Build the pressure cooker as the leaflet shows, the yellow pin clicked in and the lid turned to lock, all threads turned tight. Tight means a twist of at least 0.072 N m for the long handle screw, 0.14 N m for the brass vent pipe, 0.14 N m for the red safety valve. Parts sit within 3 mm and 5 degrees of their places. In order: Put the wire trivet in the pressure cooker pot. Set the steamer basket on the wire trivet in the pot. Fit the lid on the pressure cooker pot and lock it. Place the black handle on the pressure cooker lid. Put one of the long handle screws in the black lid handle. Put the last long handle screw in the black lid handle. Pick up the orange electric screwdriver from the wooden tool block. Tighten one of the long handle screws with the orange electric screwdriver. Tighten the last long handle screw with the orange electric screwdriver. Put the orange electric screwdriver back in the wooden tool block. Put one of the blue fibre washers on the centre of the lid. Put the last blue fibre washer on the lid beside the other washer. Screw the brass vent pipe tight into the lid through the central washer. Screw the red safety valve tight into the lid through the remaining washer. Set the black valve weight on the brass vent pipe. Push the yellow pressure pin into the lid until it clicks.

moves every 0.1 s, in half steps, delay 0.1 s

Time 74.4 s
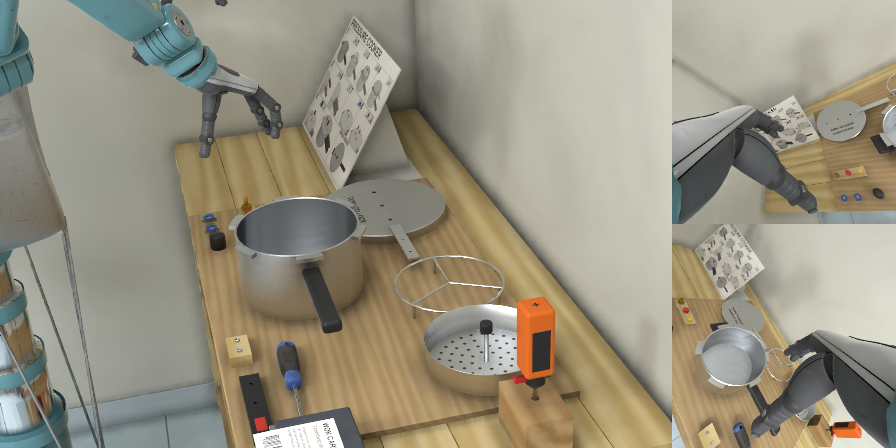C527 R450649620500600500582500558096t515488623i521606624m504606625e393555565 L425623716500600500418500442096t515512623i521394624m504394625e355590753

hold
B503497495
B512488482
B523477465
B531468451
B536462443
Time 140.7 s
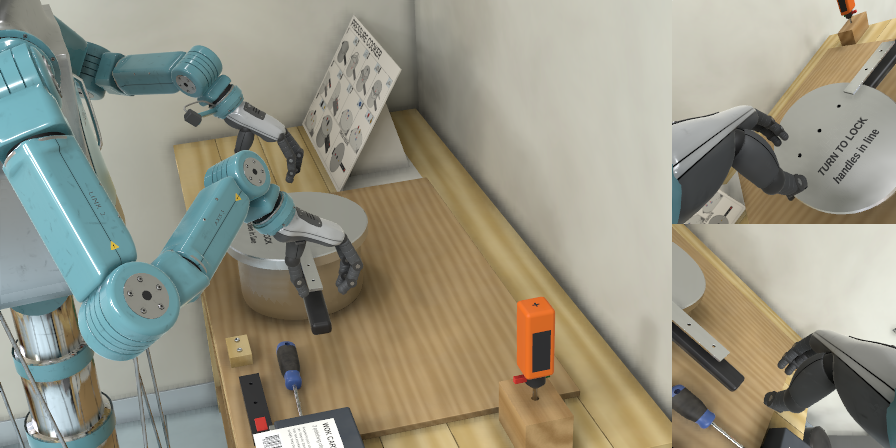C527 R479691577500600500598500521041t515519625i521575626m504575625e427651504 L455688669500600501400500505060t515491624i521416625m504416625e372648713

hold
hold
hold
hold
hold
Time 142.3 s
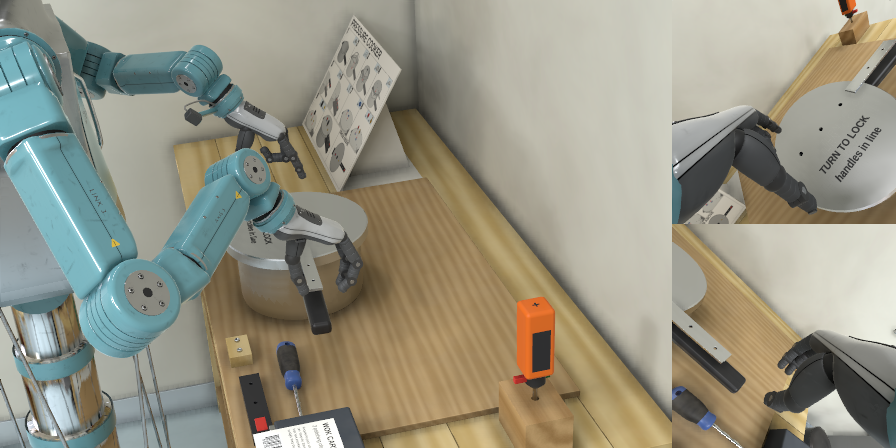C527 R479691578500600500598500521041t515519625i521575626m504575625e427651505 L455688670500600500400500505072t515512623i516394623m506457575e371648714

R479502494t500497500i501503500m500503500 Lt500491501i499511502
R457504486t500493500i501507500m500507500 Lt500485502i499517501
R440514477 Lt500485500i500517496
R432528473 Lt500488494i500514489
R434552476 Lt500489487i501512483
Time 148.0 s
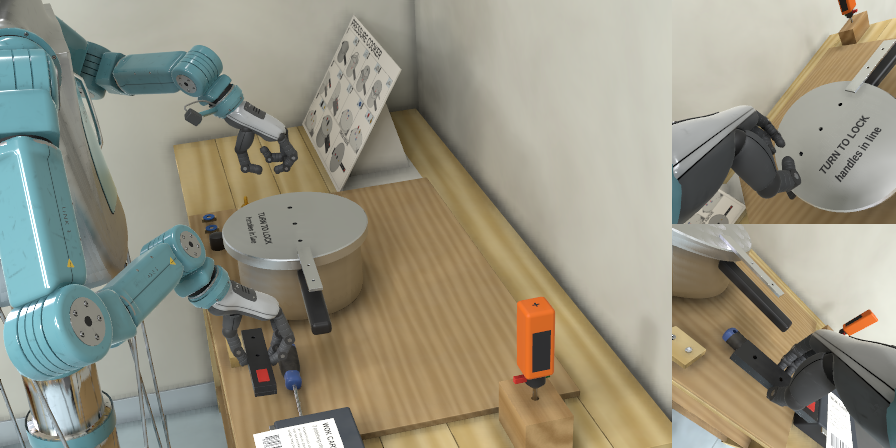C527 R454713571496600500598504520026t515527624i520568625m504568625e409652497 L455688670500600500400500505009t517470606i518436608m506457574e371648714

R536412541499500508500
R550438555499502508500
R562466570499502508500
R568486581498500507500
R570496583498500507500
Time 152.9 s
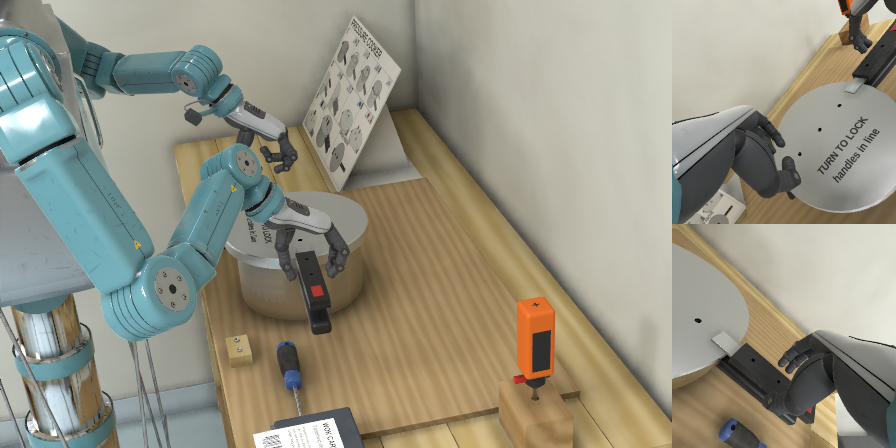C527 R474699604500600502598499518047t515516624i521577626m504577625e427663530 L455688670500600500400500505009t517470606i518436608m506457574e371648714

R522464482t500492500i500508500m500509500 L495506475500506500500
R542466469t500488500i500512500m500513500e529478479 L488512450500512500500
R562472455 L482518424500518500500
R575478444498498501500 L479522404500522500500
R580480437 L477524395500522500500
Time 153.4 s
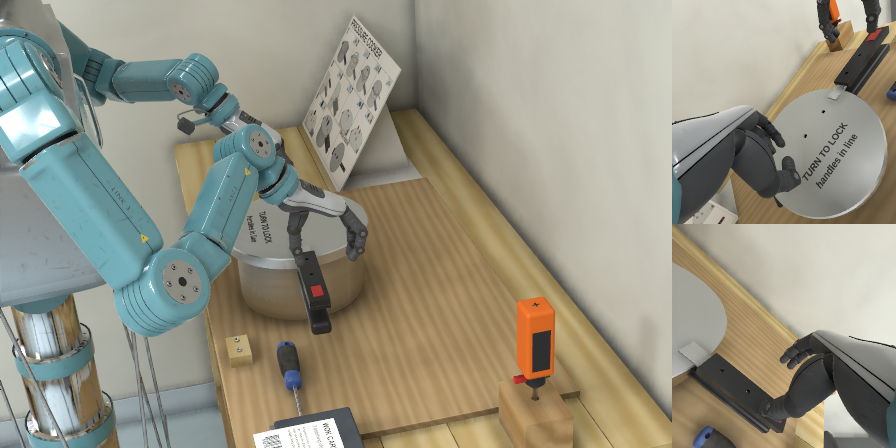C527 R482690598500600502598499518068t515506625i521588626m504589625e433659526 L453690661500600500401500513009t517470606i518436608m506457574e373651710

R582482439 L475524394500524500500
R582482439t500499500 L475524394500524500500
R582482439 L477526395500524500500
R583482438499498498500 L478534397498524501500
R582482439 L477546402498526501500
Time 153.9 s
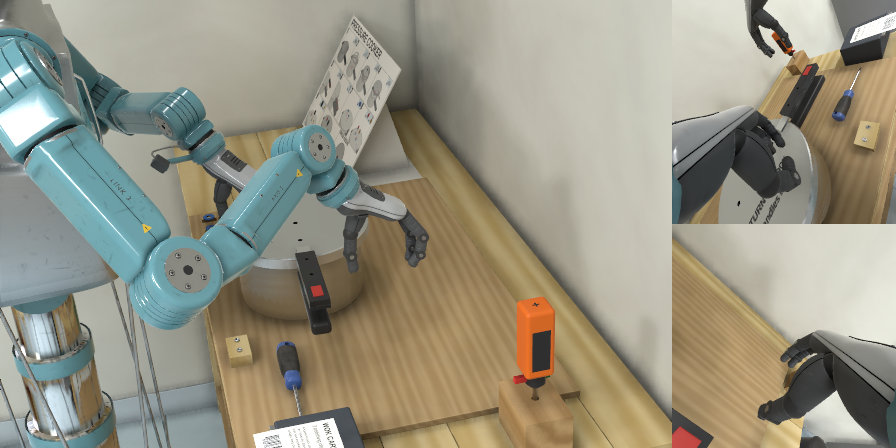C527 R504685582499600501598500519072t515503624i521590626m504590625e439651517 L447697633500600501406500534009t517470606i518436608m506457574e378660697

R582482439 L481568423499526498500e508514462
R582482439 L486586442499526498500
R582480439 L490592456500524500500
R580482437 L492588465500520500500
R580484437499498498500 L494568474497516500500
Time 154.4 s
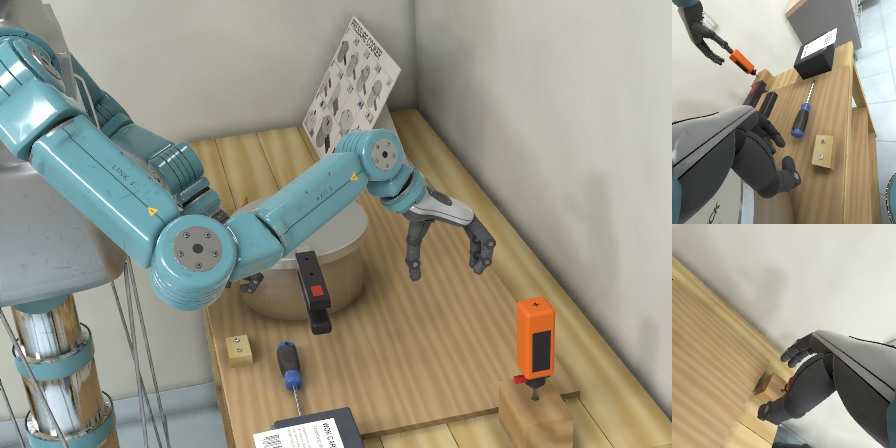C527 R526680565500600500598500520072t515503624i521590626m504590625e446643515 L442716613500600501416500555009t517470606i518436608m506457574e380664686

R580486440 L495548484497510500500
R575490447 L497524493
R568496450 L500508497500502500500
R551498461
R534500472 L500500500
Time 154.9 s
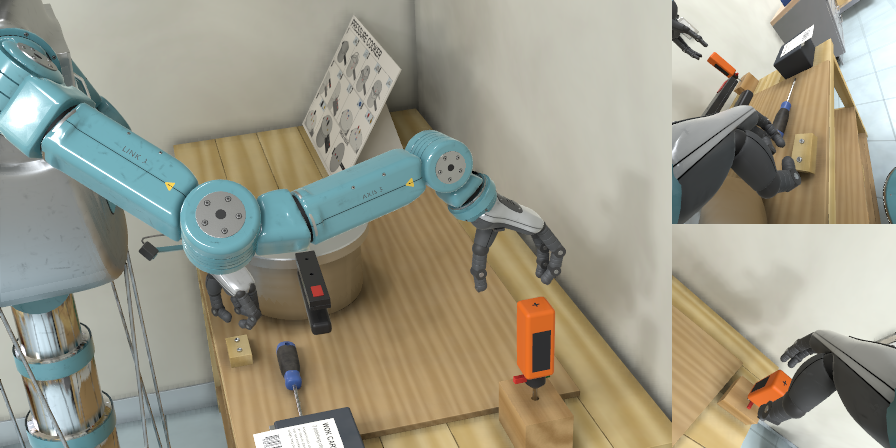C527 R546677550500600500598500521072t515503624i521590626m504590625e455634520 L441727609500600500421500561009t517470606i518436608m506457574e380665682

R519500485
hold
R502500499
hold
hold
hold
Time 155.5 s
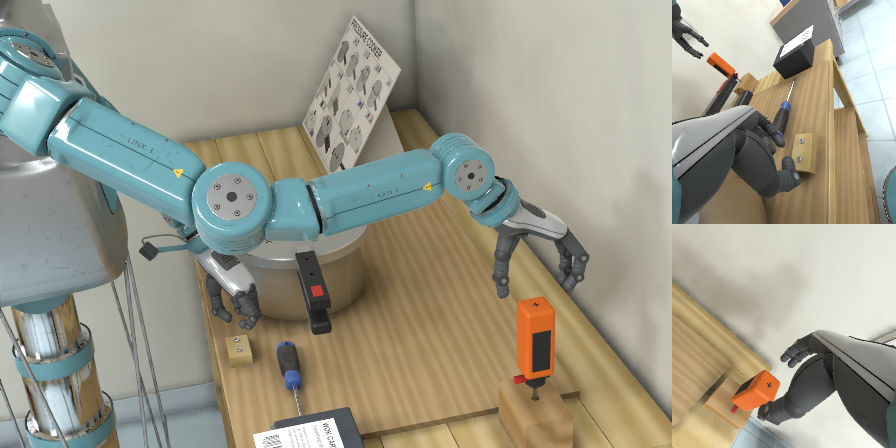C527 R551677546500600500598500521072t515503624i521590626m504590625e458631523 L441727609500600500421500562009t517470606i518436608m506457574e380665682

hold
L501518502
L500534503
L500534500
L500524500
L500518500
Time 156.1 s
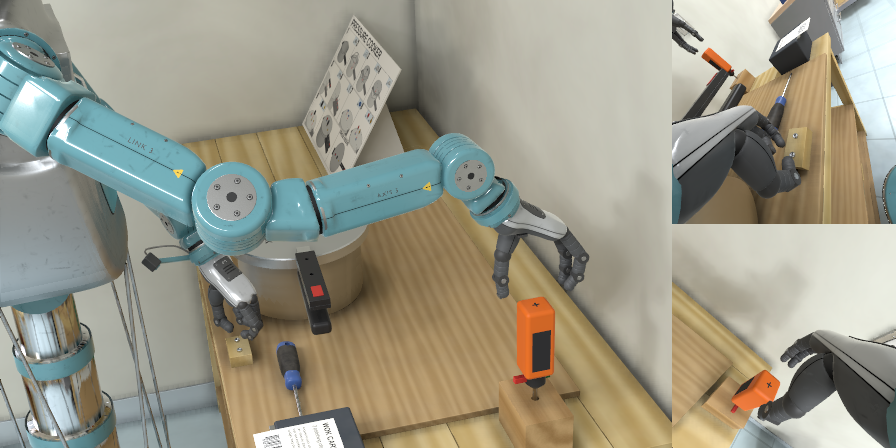C527 R551677546500600500598500521072t515503624i521590626m504590625e458631523 L441733609500600500421500562009t517470606i518436608m506457574e380666681

L500514500
hold
hold
hold
Lt500495500i500505500
hold
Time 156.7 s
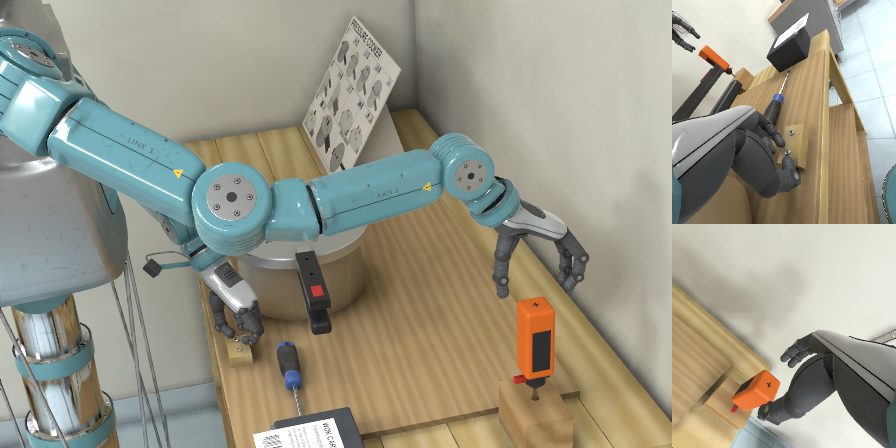C527 R551677546500600500598500521072t515503624i521590626m504590625e458631523 L441735609500600500421500562009t517470606i518436608m506457574e380666680

Li500505500
Li501505500
Lt500499500i501505500
Lt500499500i501505500
Lt500498500i500505500
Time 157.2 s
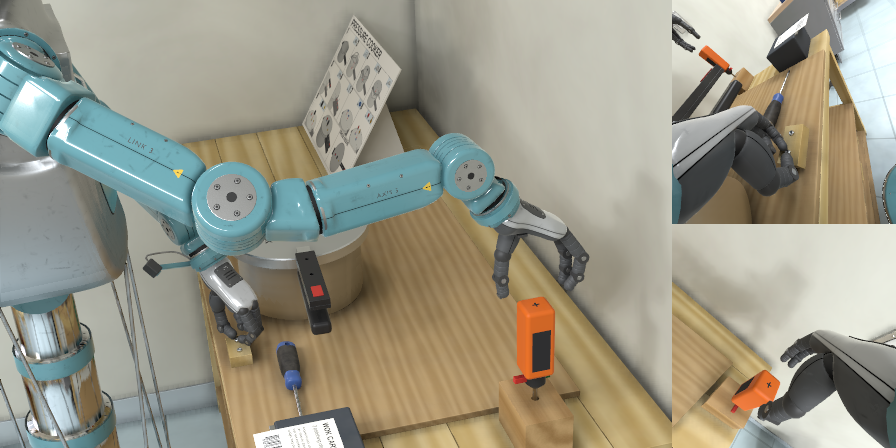C527 R551677546500600500598500521072t515503624i521590626m504590625e458631523 L441735609500600500421500562000t517465606i519444608m506457574e380666680

Lt500497500i500505500
Lt500500499i500502499
L498504501t501498498i501503497m500500497
hold
Lt501496498i501504498m500500497
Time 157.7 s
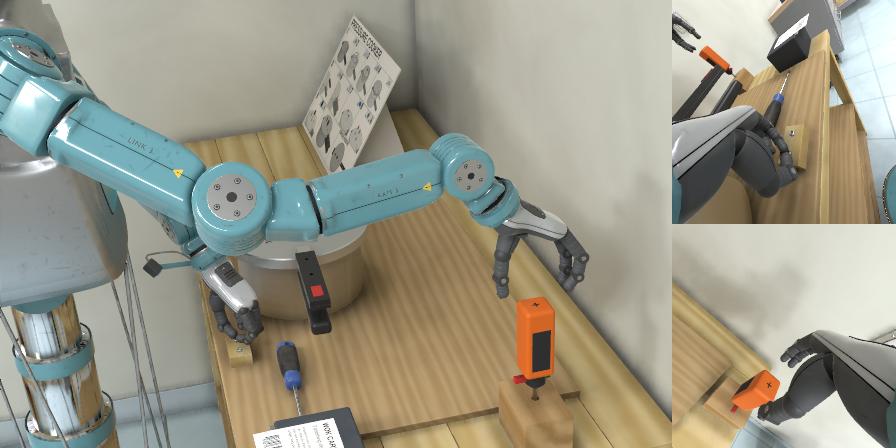C527 R551677546500600500598500521072t515503624i521590626m504590625e458631523 L441735609500600500421500562000t517465606i519446608m506457573e380666680

Lm500500497
Lm500500497
Lm500500497
hold
Lm500500497
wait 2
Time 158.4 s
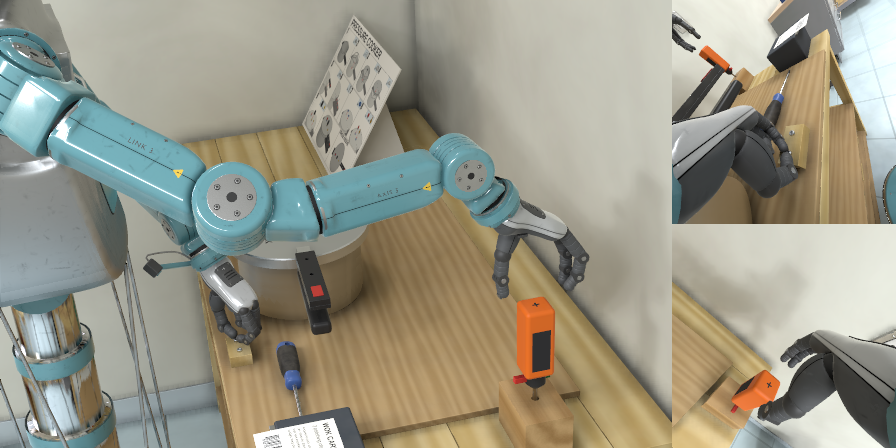C527 R551677546500600500598500521072t515503624i521590626m504590625e458631523 L441735609500600500421500562000t518465606i519446608m506457568e380666680

L498494501t500496499m500499498
L498486501
L500480500
L500478500i500503498
L503474500t500498499i500503499
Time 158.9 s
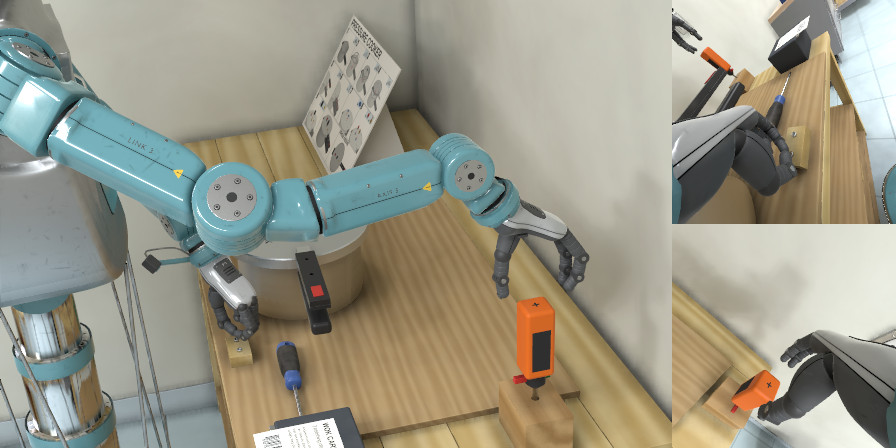C527 R551677546500600500598500521072t515503624i521590626m504590625e458631523 L441732609500600500421500562000t518462605i520449607m507456565e380666681

L503476500
L502486499
Lt500498499
Lt500497499
L500500500
Lt501501500i500497500m500500502
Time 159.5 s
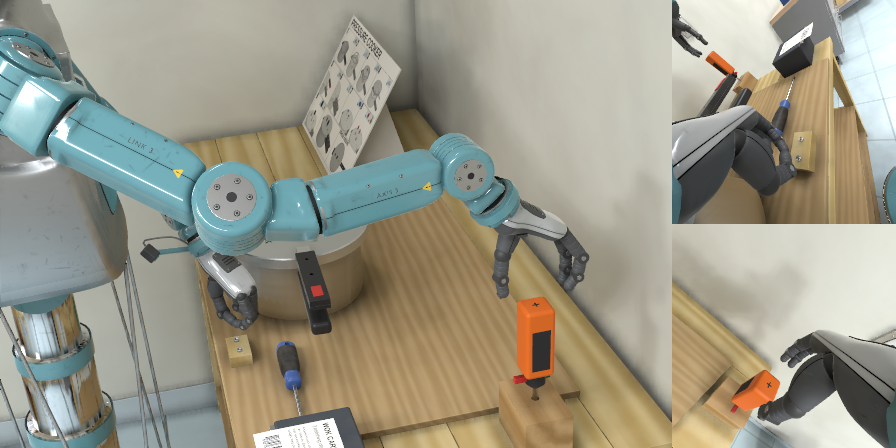C527 R551677546500600500598500521072t515503624i521590626m504590625e458631523 L441728609500600500421500562000t517461605i519450607m507456564e380666682

Lt500506502i498490501m500503505
Lt500509502i498487501m500501506
hold
Lt500504500i499494500m500500503
Lm500500502
Lm500499504
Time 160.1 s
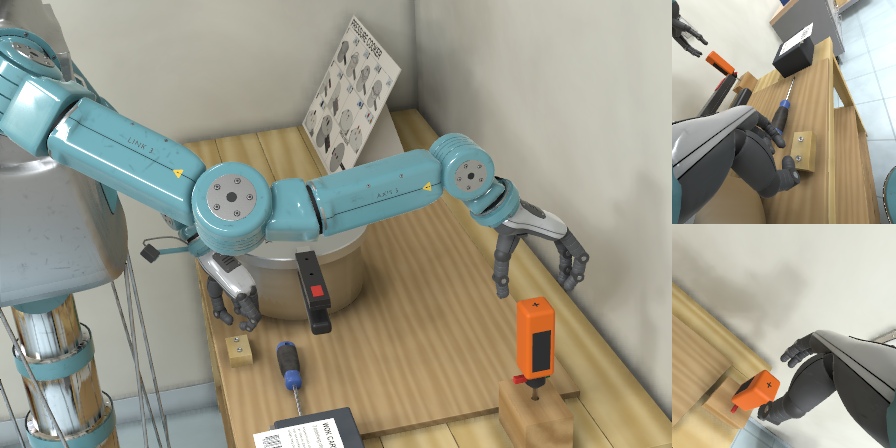C527 R551677546500600500598500521072t515503624i521590626m504590625e458631523 L441728609500600500421500562008t517470607i518436608m507457571e380666682

L500504500
L500518500
L500528500
L500526500
L500520500
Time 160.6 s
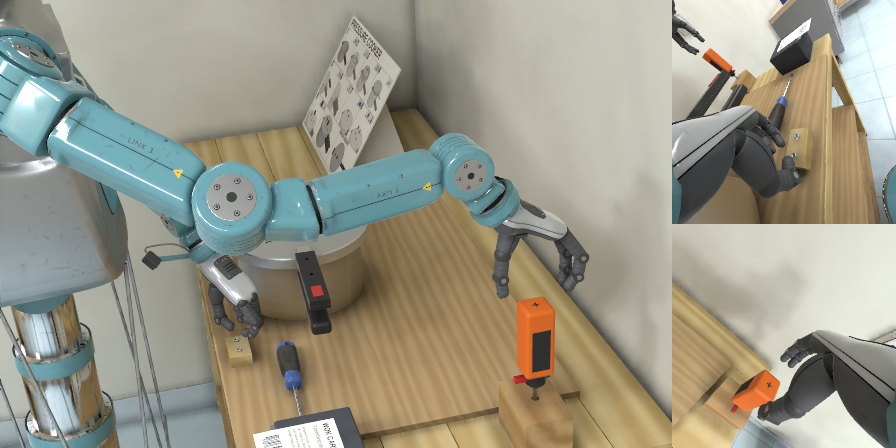C527 R551677546500600500598500521072t515503624i521590626m504590625e458631523 L442732609500600500421500562009t518470607i518436608m507456574e380666681

L500514500
L500510500
hold
hold
hold
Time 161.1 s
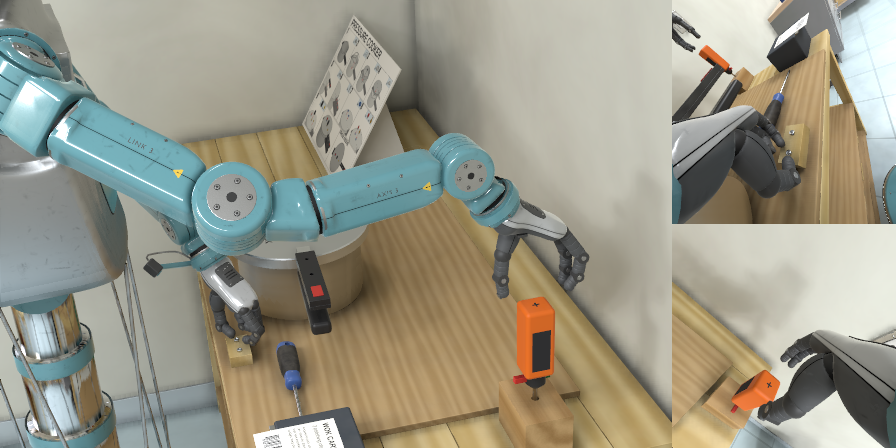C527 R551677546500600500598500521072t515503624i521590626m504590625e458631523 L442735609500600500421500562009t518470607i518436608m507456574e380666679

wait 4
L497502500
L496502498
hold
hold
hold
Lt500495500i501505500
hold
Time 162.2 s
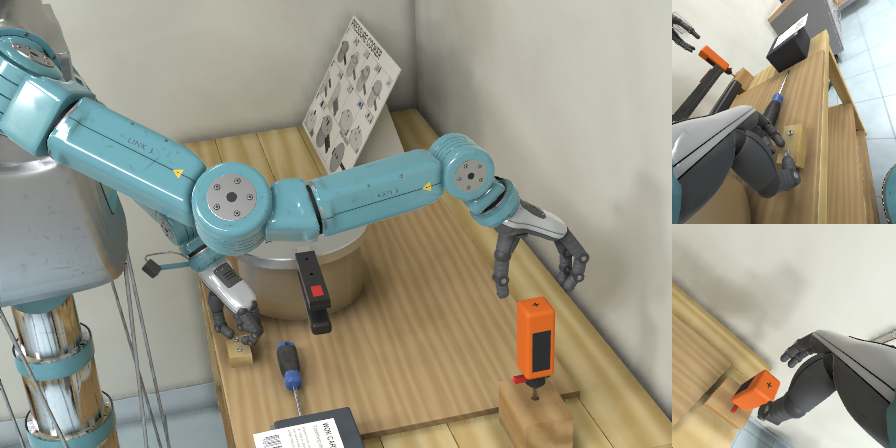C527 R551677546500600500598500521072t515503624i521590626m504590625e458631523 L441735609500600500421500562009t518470607i518436608m507456574e379667679

Li501505500
Li500505500
Li500505500
Lt500499500i500505500
Lt500498500i501505500
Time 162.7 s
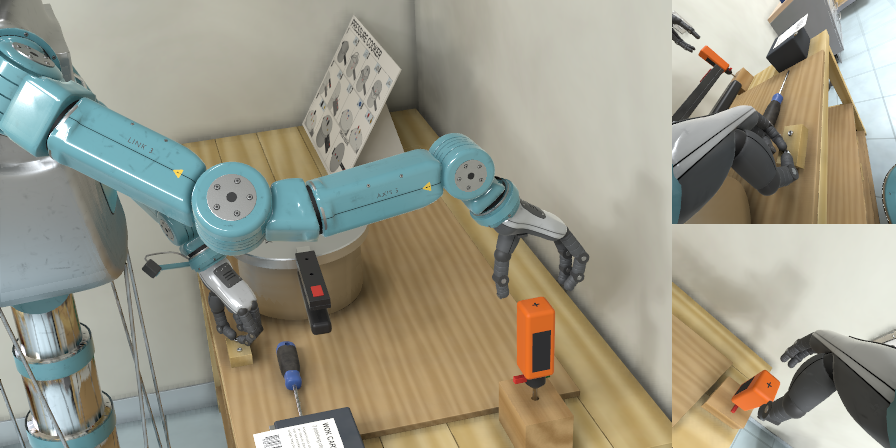C527 R551677546500600500598500521072t515503624i521590626m504590625e458631523 L441735609500600500421500562000t518465607i518443608m507456574e379667679

Lt500501499i500501499
Lt500499498i500502498m500500498
L498502501t501498498i501503498m500500497
Lt501497498
L498504501i501504499m500500497
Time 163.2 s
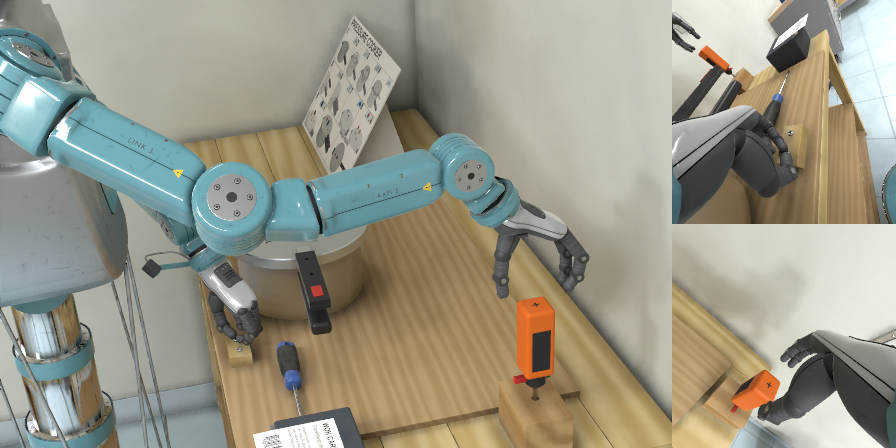C527 R551677546500600500598500521072t515503624i521590626m504590625e458631523 L441735609500600500421500562000t518464606i519445608m507456572e379667679

Lm500500497
L498502501t500498499m500500497
Lm500500497
hold
Lm500500497
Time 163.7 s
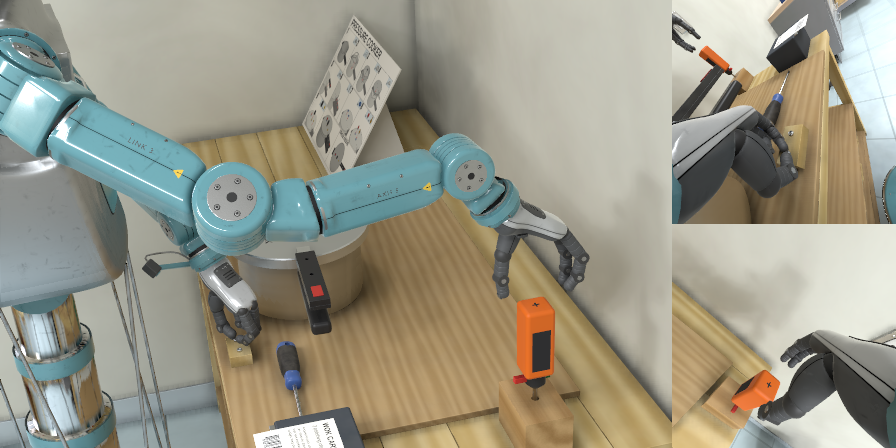C527 R551677546500600500598500521072t515503624i521590626m504590625e458631523 L441735609500600500421500562000t518464606i519445608m507456568e379667679

hold
hold
Lt500499500i500502499
Lt500499500i500501500m500500501
Lt500501500i500499500
Lt500502500i500498500
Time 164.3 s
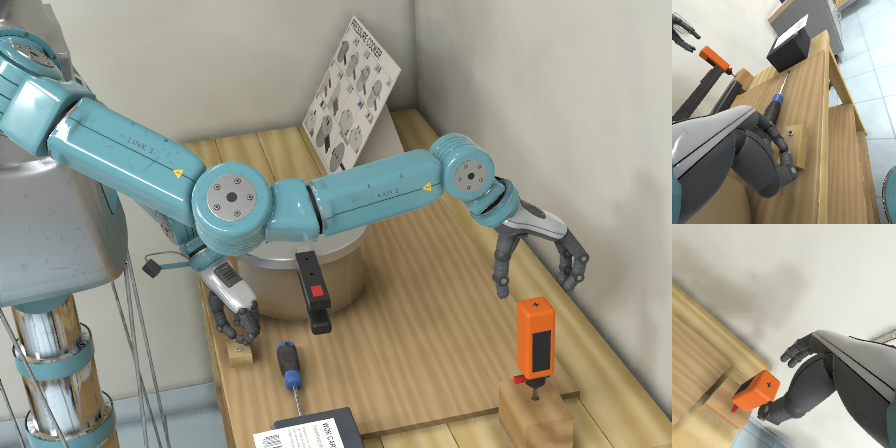C527 R551677546500600500598500521072t515503624i521590626m504590625e458631523 L441735609500600500421500562000t518464606i519445608m507456566e379667679

Lt500503500i500497500
L500502500t500504500i500497500
Lt500504500i499492500m500500503
Lt500502501i498491501m500501505
Li498491501m500500506
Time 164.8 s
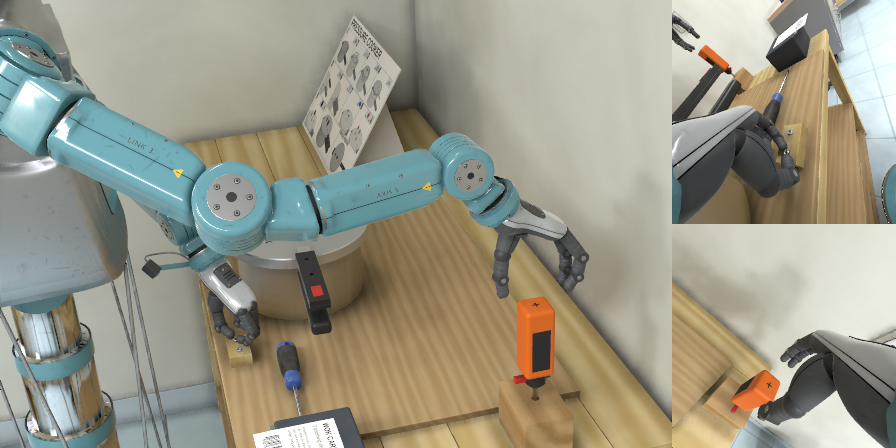C527 R551677546500600500598500521072t515503624i521590626m504590625e458631523 L441735609500600500421500562004t518468605i519442607m507456567e379667679

Li498494501
L502500499499500498500m500500503
L502498499495500494500
L500500500494500492500t500497499i500503499m499500500
L500502500t500496498i501505498m500500497
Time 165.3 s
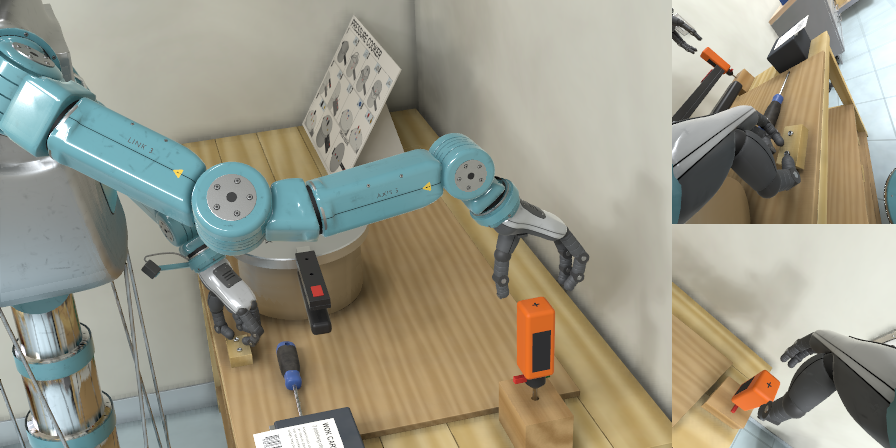C527 R551677546500600500598500521072t515503624i521590626m504590625e458631523 L441735609502600498421503562009t518469606i517433608m507457574e378667680

L501504502
Lm500500497
Lt500499500i500501500m500500497
Lm500500497
Lt500504502i500499502m500501504
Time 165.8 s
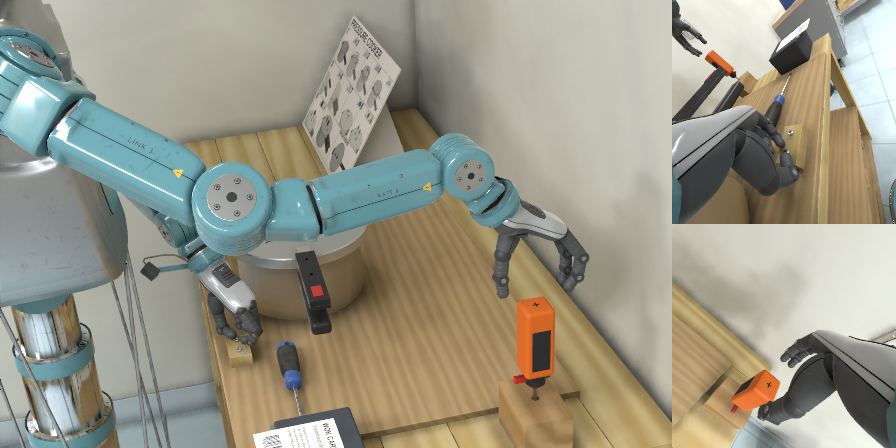C527 R551677546500600500598500521072t515503624i521590626m504590625e458631523 L441735609504600497421505562003t518465605i518438606m506456570e377667680

Lt500506502m500500506
hold
Lt500504502
L498504501t500497501i500505500
hold
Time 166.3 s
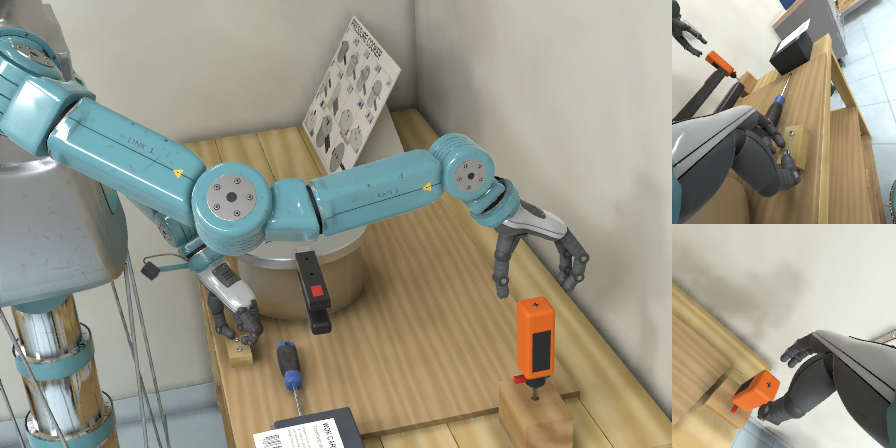C527 R551677546500600500598500521072t515503624i521590626m504590625e458631523 L441735609504600497421505562007t518468606i518437608m506457574e378667680

Li500505500
L500504500t500497500i501505500
L502502499i501505500
Lt500497500i501505500
Lt500497500i500505500
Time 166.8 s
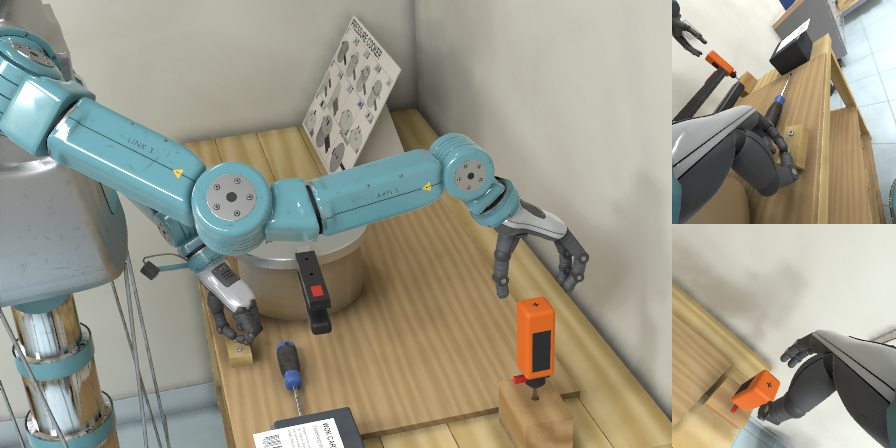C527 R551677546500600500598500521072t515503624i521590626m504590625e458631523 L441735609504600497421505562000t518465606i519445608m506457575e377667680

Lt500500499i500501499m500500499
L498502501t500498498i500502498m500500497
hold
Lt501496499i501504499m500500497
Lm500500497
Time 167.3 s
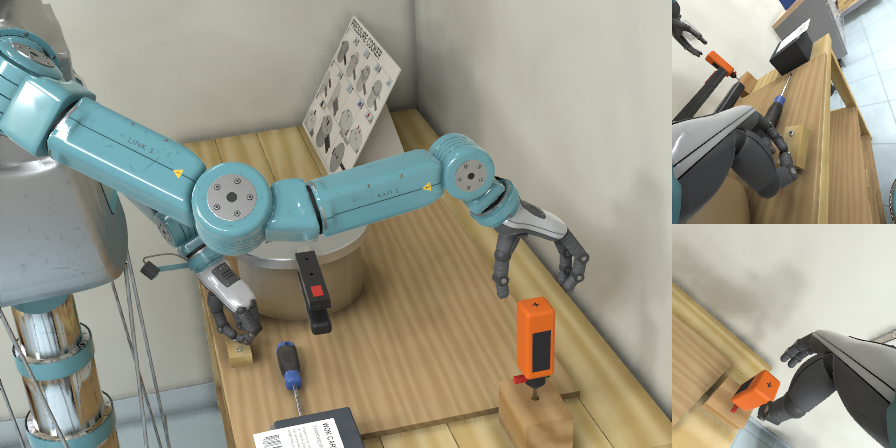C527 R551677546500600500598500521072t515503624i521590626m504590625e458631523 L441735609504600497421505562000t517465605i519446607m507456572e377667680

Lm500500497
Li500504498m500500497
Lm500500497
L500502500
L500498500m500500497
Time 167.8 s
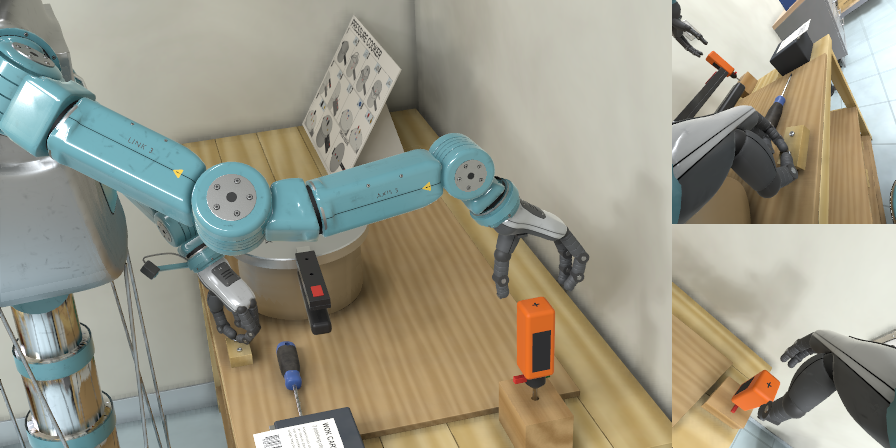C527 R551677546500600500598500521072t515503624i521590626m504590625e458631523 L441735609504600497421505562000t518465606i519446608m507456567e377667680

L500496500
L500492500
L499492498i500503498m500499499
L499492498t500498499i500502499m500500501
L500494500m500500502
